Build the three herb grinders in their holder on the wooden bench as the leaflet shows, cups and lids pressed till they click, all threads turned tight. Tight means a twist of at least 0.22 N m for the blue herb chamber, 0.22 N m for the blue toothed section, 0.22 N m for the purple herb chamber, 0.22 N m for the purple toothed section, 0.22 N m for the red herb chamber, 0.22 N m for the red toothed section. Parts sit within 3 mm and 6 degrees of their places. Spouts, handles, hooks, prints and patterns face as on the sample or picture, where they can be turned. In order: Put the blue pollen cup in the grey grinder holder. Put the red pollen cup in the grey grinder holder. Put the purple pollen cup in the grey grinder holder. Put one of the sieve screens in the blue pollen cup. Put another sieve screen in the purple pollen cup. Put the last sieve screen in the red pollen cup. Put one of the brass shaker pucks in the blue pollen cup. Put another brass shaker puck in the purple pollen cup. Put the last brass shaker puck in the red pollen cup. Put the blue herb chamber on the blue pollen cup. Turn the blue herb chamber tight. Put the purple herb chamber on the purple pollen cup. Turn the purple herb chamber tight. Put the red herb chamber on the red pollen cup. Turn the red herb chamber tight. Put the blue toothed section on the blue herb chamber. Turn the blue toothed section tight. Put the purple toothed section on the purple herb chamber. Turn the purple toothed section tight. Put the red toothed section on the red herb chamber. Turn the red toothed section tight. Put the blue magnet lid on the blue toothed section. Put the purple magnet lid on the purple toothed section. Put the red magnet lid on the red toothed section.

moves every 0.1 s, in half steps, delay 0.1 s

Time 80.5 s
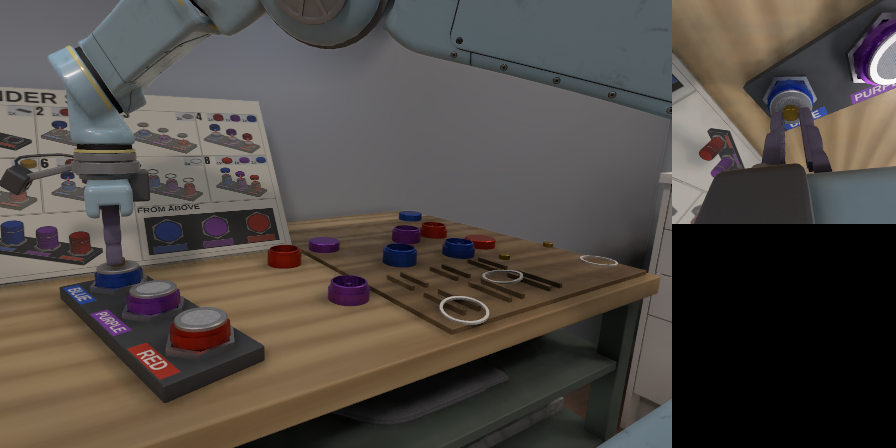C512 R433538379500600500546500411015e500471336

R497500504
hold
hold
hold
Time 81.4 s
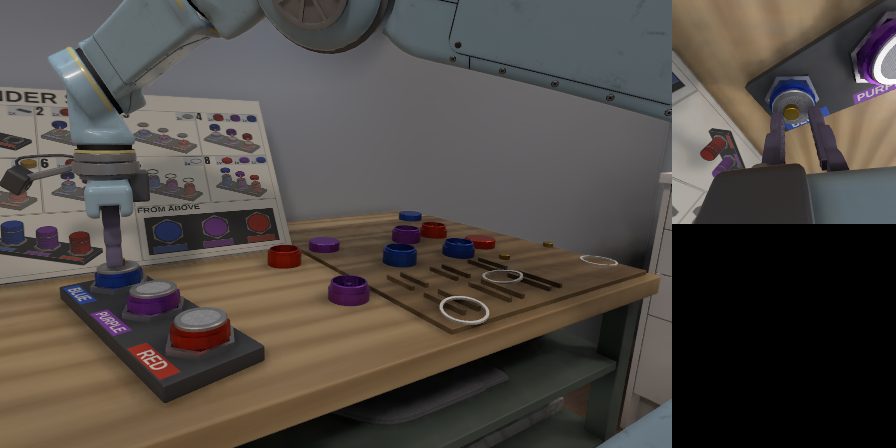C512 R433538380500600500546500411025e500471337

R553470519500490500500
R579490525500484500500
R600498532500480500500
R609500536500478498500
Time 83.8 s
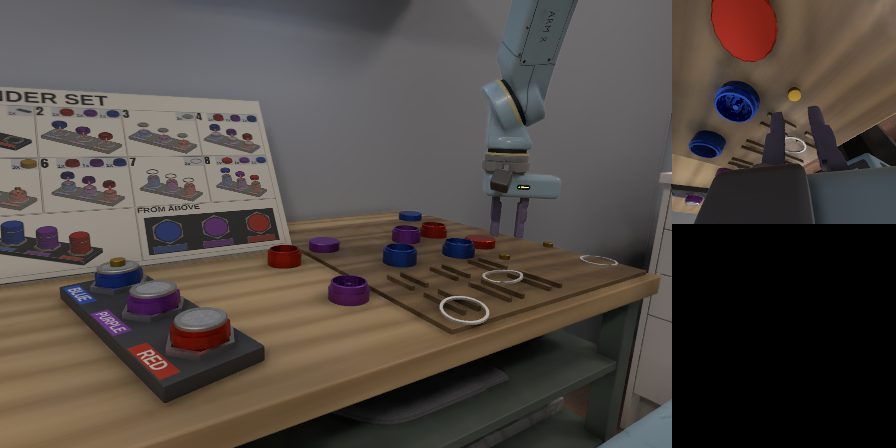C512 R565539425500600500598500482025e566426373

R502502500500500500500
hold
hold
R498506500
R498518500
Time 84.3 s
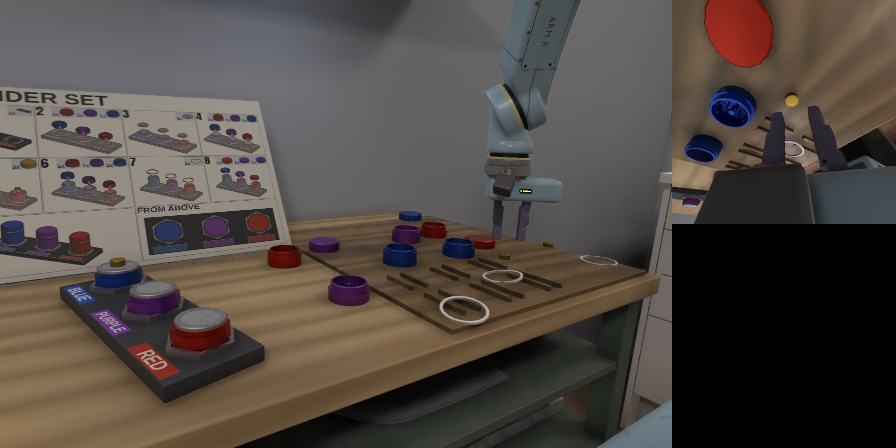C512 R566540425500600500598500482025e567427374

R498524500
R500522500
R502520500
R502518500
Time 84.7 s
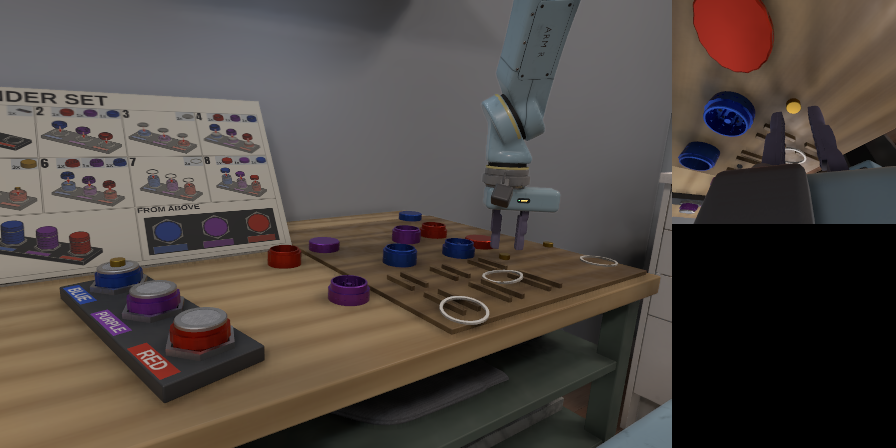C512 R565544425500600500598500482025e566429376

R502512500
R502506498500500500489
hold
hold
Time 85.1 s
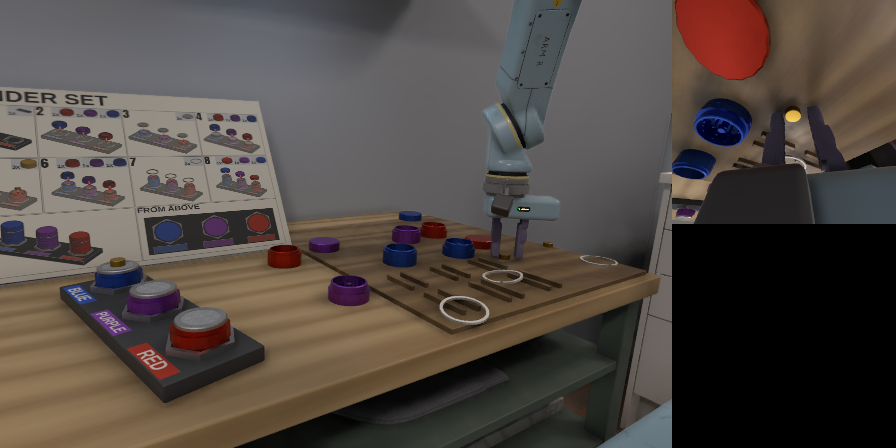C512 R566547425500600500598500482021e566431378

hold
R500478500
R494454497
R472434486
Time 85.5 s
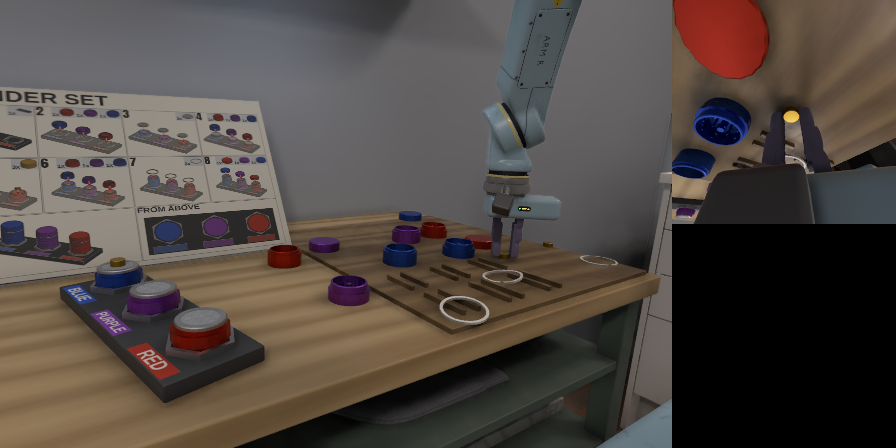C512 R566546425500600499598500482016e567430377

R446430473
R419452456
R400480446
R391498442
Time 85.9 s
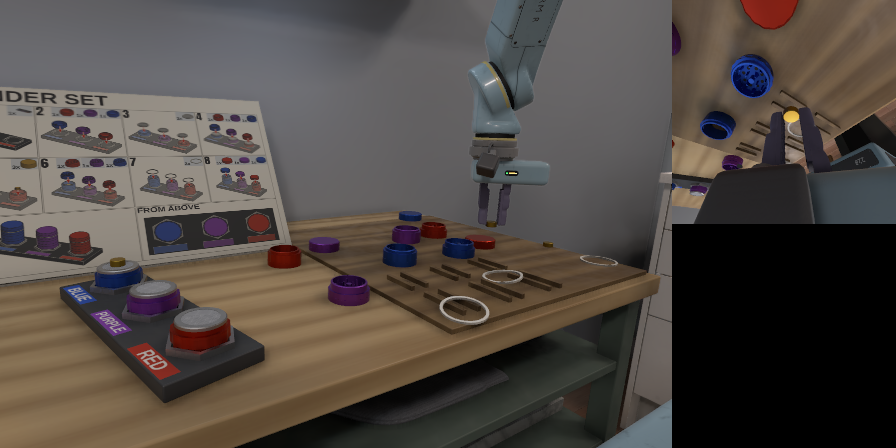C512 R555532419500600500598500482016e562422365

R389500440
R391502440
R393502443
R391502442
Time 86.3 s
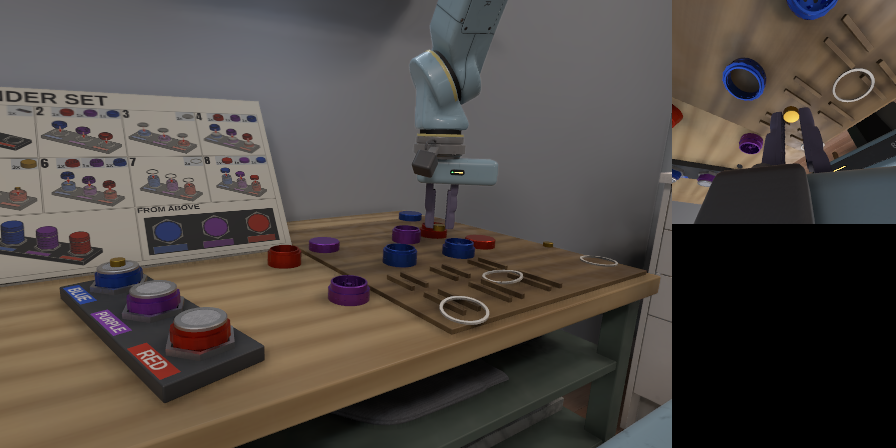C512 R532532406500600500598500482016e550421356

R393502443
R393502443
R393502441
R389500440
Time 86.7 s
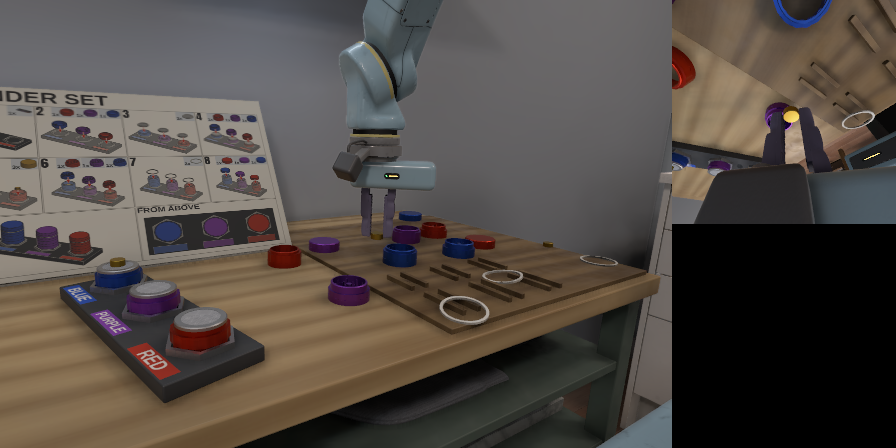C512 R509533393500600500598500482016e538423346

R391502442
R393502443
R393502443
R393502443
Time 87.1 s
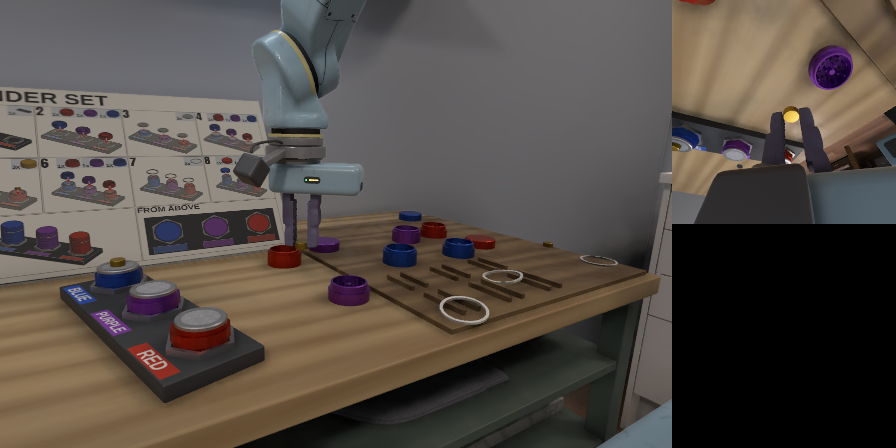C512 R485533380500600500598500482016e527428337

R393502443
R395502443
R402502448
R424502459
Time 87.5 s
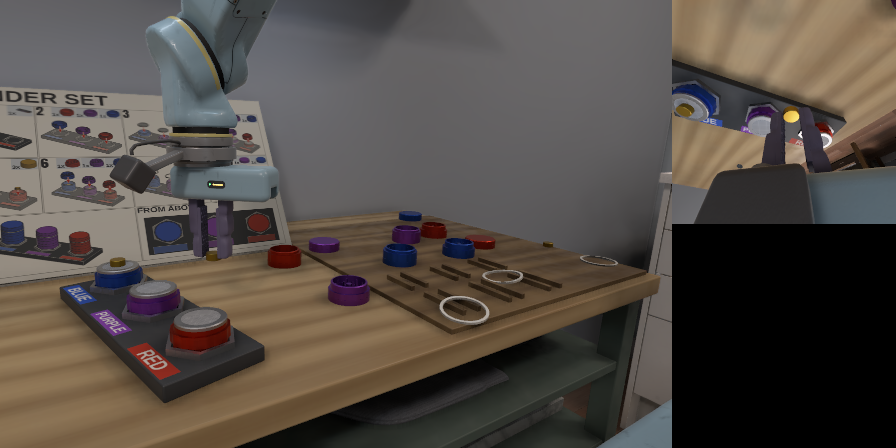C512 R462533367500600500598500482016e517437329

R452500474
R478500488
R493500497
hold
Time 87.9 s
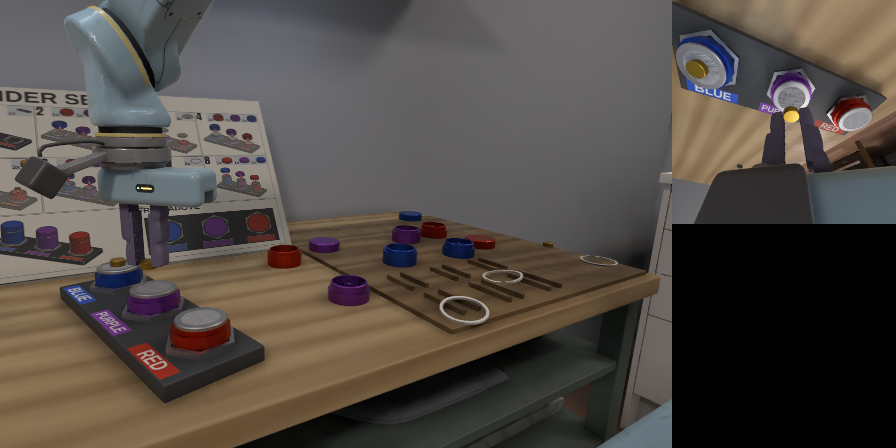C512 R450533360500600500598500482016e511443326

hold
hold
hold
R504514503
R506526503
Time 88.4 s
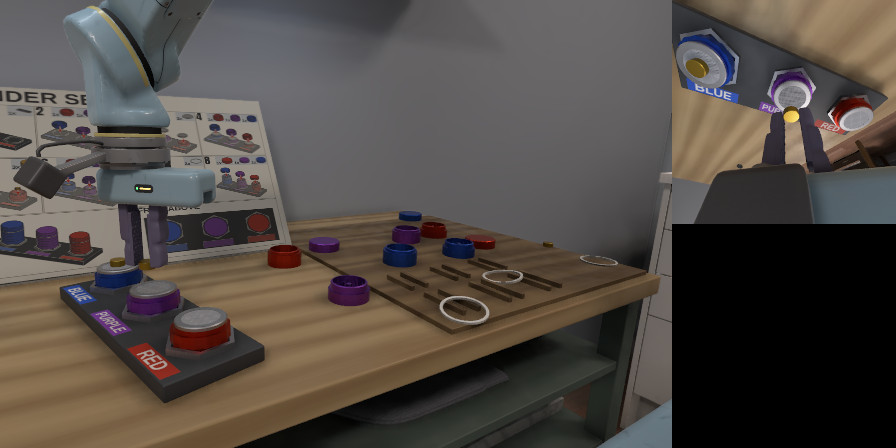C512 R450533360500600500598500482016e511443326

R504526501
R502518498
R500510500
R500504500498500500509
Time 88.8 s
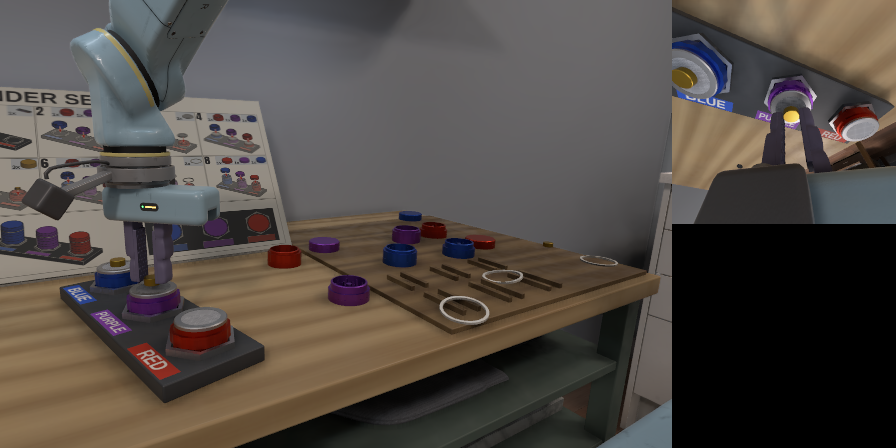C512 R451538361500600500598500482016e510444326

R498500500
R496500501500500500500
R496500501
hold
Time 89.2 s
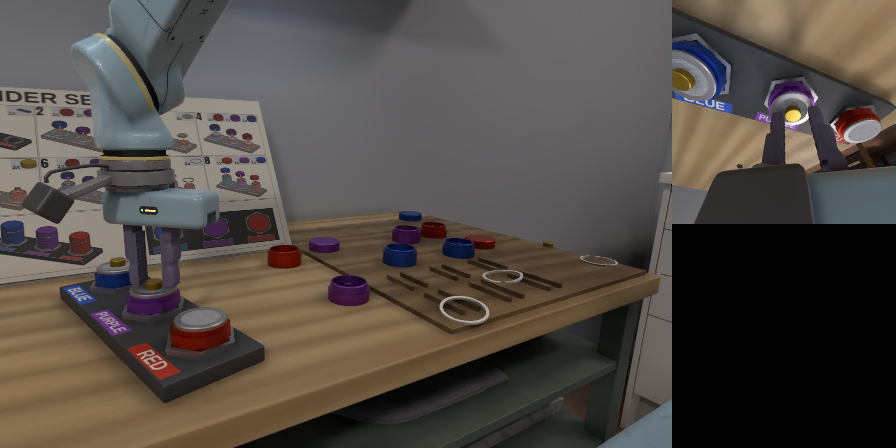C512 R451538361500600499598500482025e510445327

hold
hold
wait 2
R502478500
R511460506
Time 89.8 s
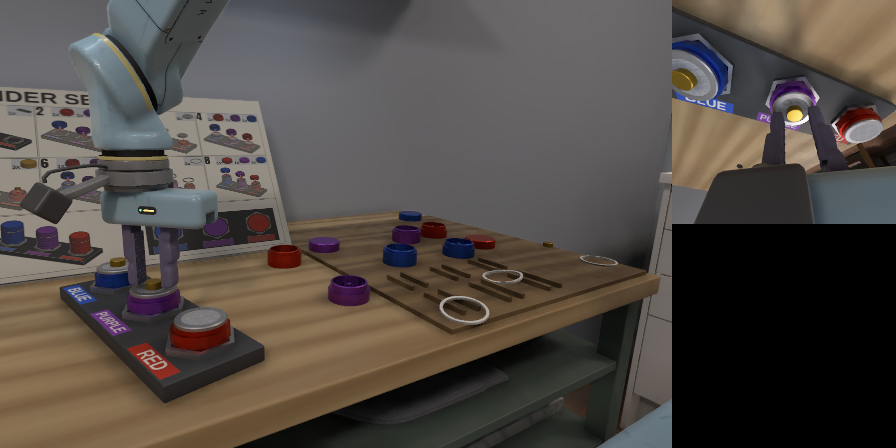C512 R450538361500600499598500482025e510445327

R544462525500496500500
R579480546500492500500e539454518
R600492560500492500500
R604502561500492500500
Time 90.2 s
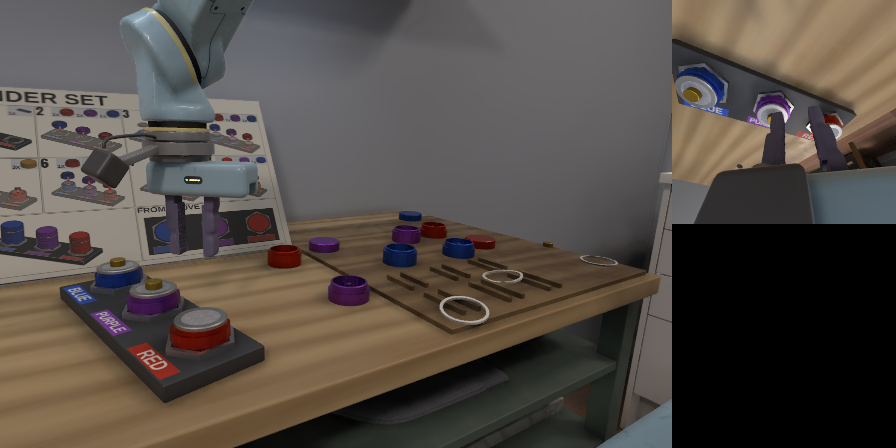C512 R462531368500600499599500486025e516437329

R608506562500492500500
R610506562500492500500
R608506562500492498500
R606506561500492498500
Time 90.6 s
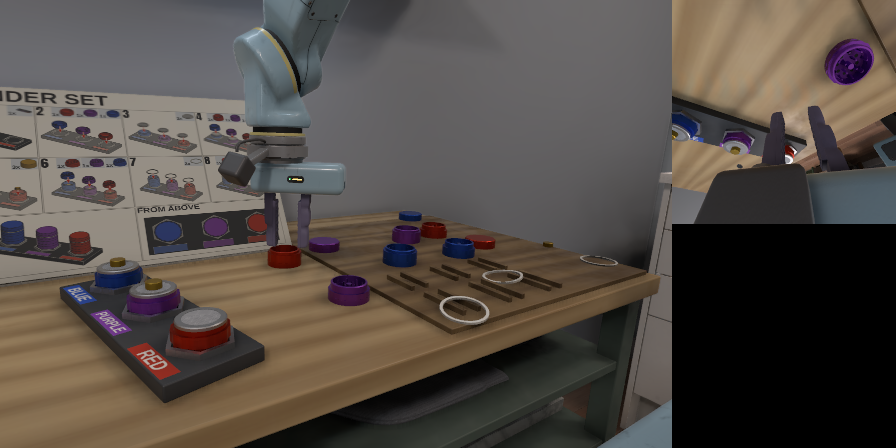C512 R485533382500600499600500492025e527429338

R608506562500492500500
R610506562500492500500
R606506561500492500500
R606506561502492500500
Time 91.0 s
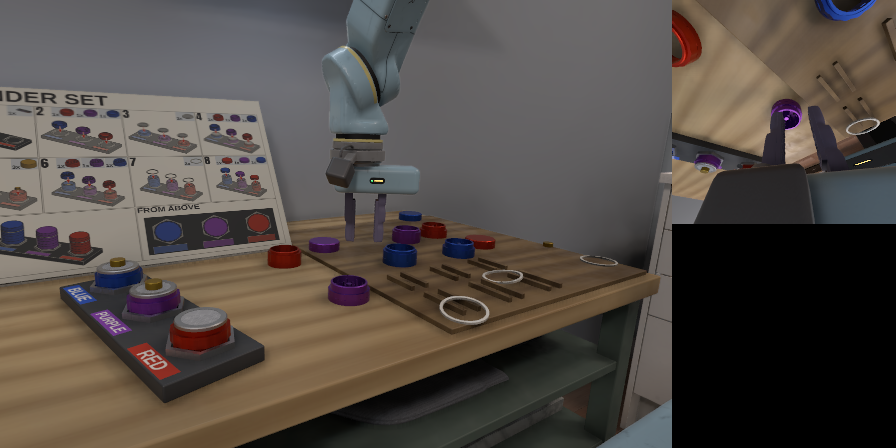C512 R509534395500600499600500498025e538425348

R608508562500492500500
R608508562500492498500
R608508562500492498500
R607506559500492500500
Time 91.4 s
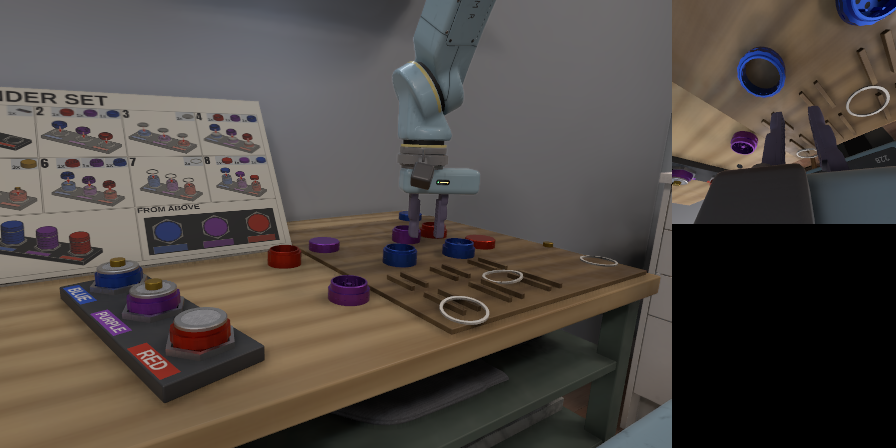C512 R532536409500600500600500505025e550424359

R606506561500492500500
R610508564500492500500
R608508562500492500500
R608508562502492500500
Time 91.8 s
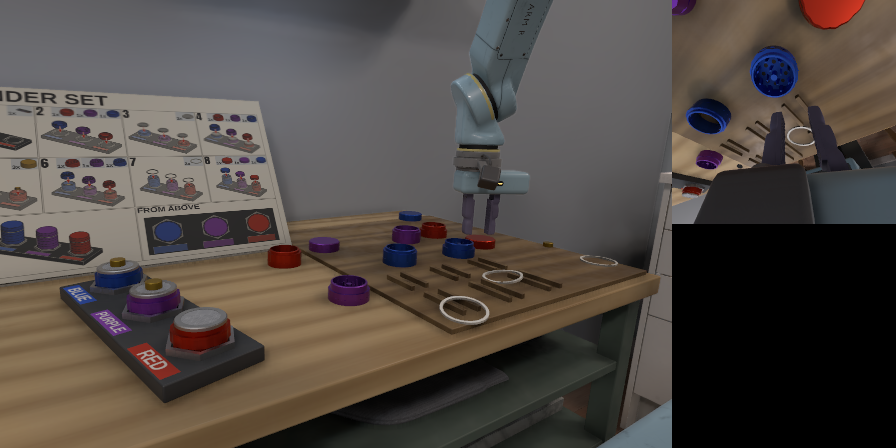C512 R556537423500600499599500511025e563425370

R608506562502492500500
R606508561500492500500
R603508559500492500500
R597508556500492500500
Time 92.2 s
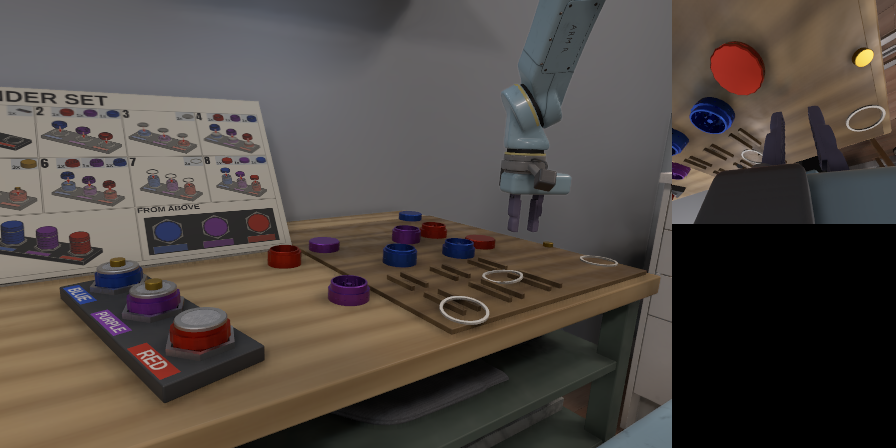C512 R579539437500600499598500517025e577429380

R575504543500494500500
R552504528
R524502515502498498500
R507500505
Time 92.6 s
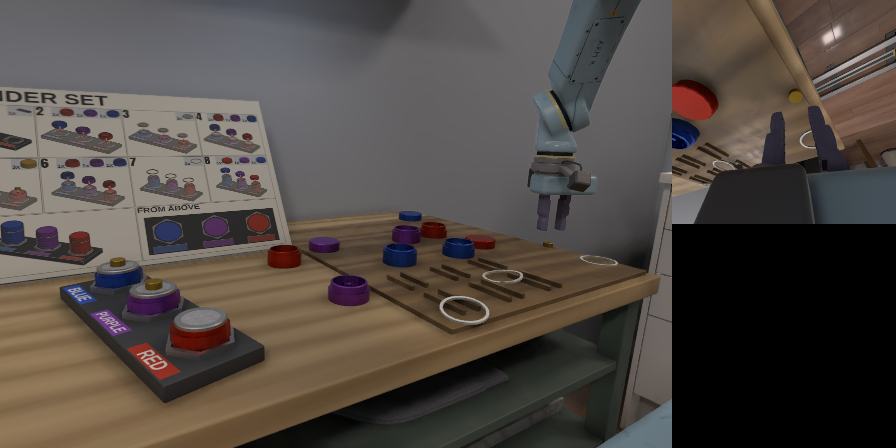C512 R593540445500600499598500521025e588434386

hold
hold
R500512500
R498522502
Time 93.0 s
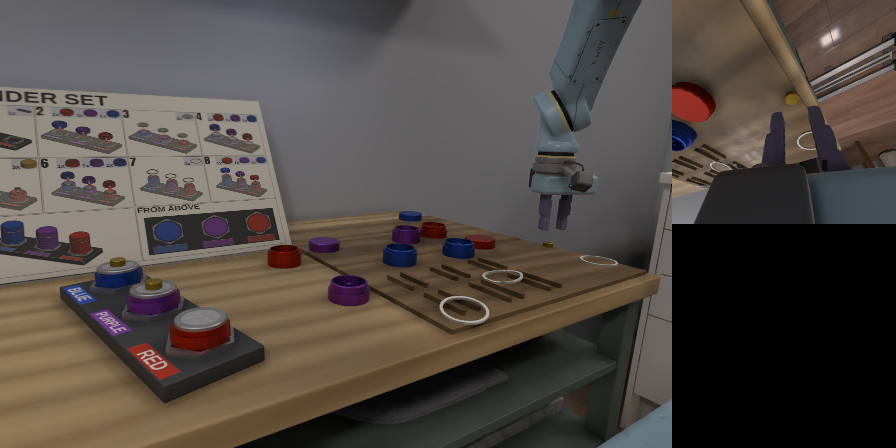C512 R593540445501600500598499522025e588434386

R500526502
R500520502
R502518500
R502516500
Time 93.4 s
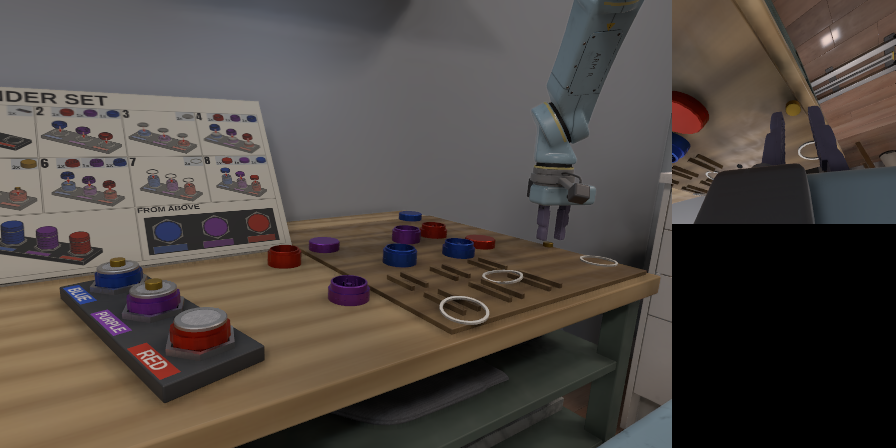C512 R593545446501600500598499522025e588437388

R502510500
R500504500500500500489
R500500500
R502500500
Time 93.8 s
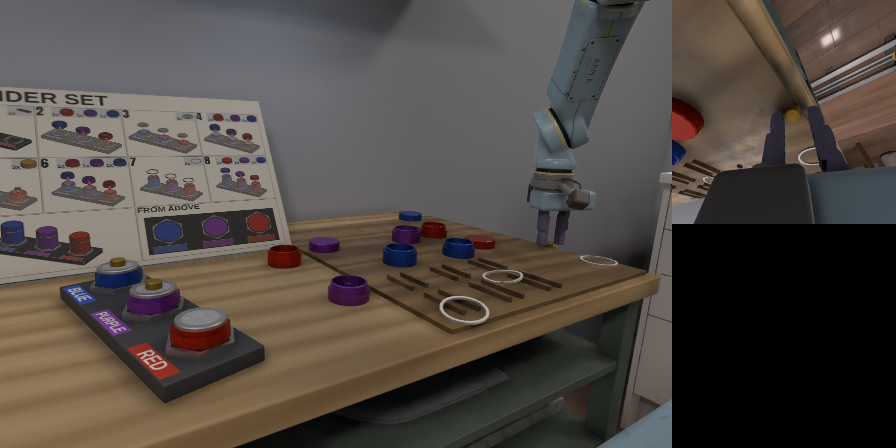C512 R594547446500600500598500522021e588438389

hold
hold
R500500500500500500497
hold
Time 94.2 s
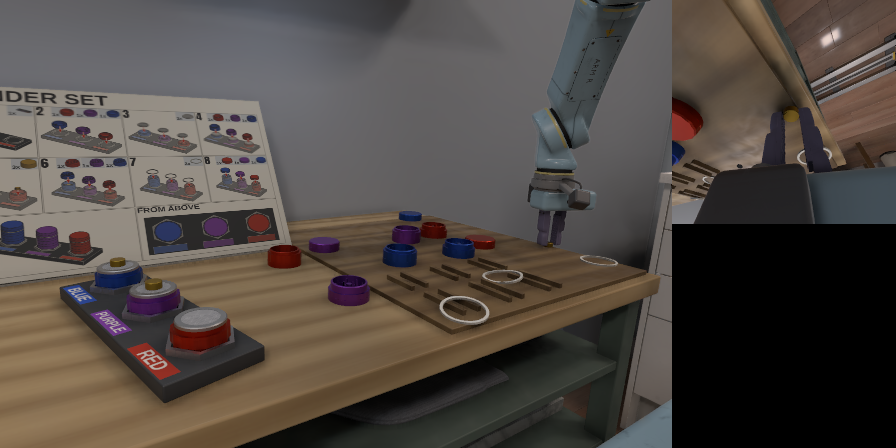C512 R594547446501600500598500522016e589438389

hold
hold
R493482495
R480466486500502500500
R454468465500504500500
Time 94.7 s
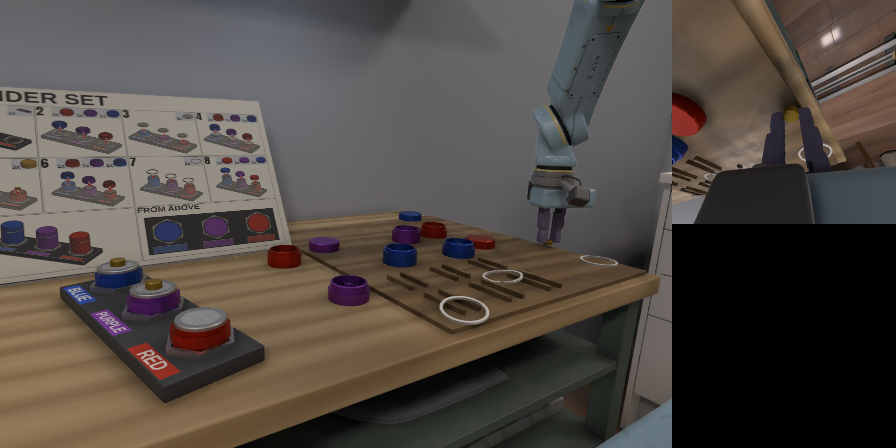C512 R593544445500600500598500521015e588437389

R426482443500506500500e446464461
R410490429500508500500
R409492425500508500500
R407494425498508500500
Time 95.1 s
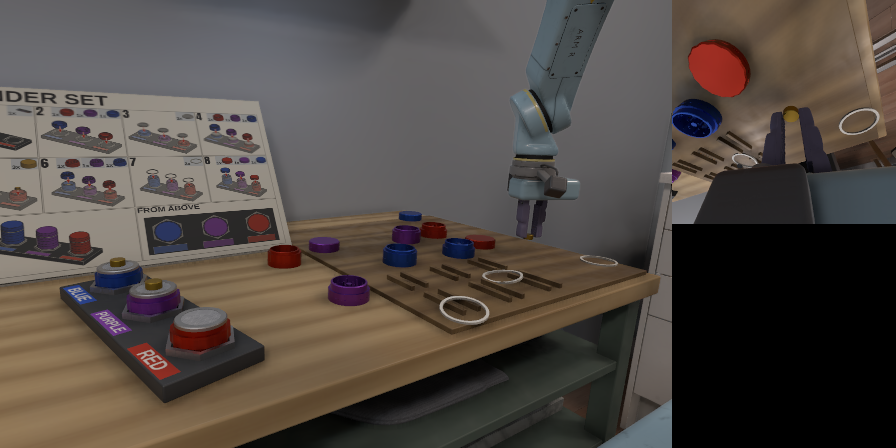C512 R577541432500600500599500516015e579430380

R404494426498508500500
R404494426500510500500
R409492425500508500500
R407492425500508500500
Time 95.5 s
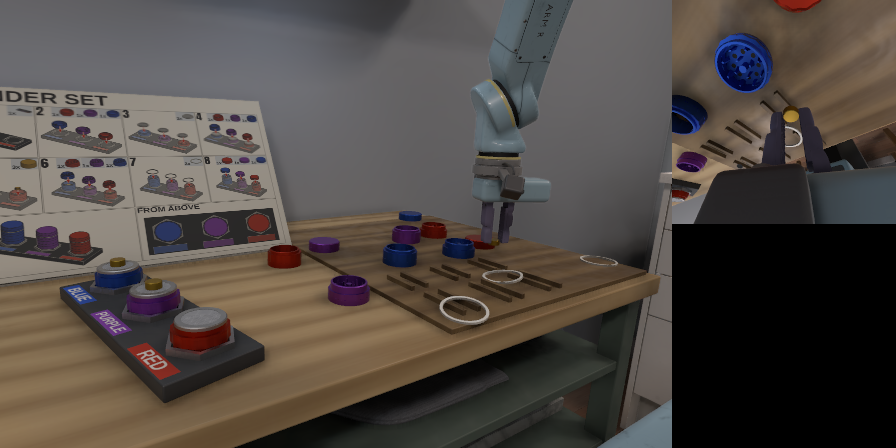C512 R557539416500600500600500510015e566424370

R405494424500508500500
R404494426500508500500
R406494427498508500500
R407494425498508500500
